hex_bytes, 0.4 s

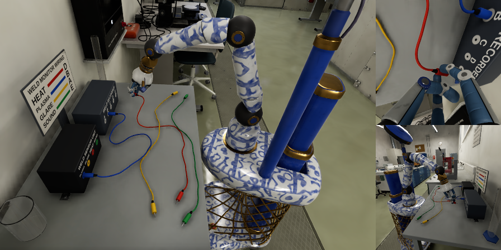R -201 557 856, -37 91 15, -86 -40 32, 20, tips 0 28 103, 13 4 148, -11 4 148. Base. Camera 650, 5 65 76, 100 -7 0

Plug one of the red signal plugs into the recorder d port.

9858498F27F194A51FF69800800800800800800800800800800800800
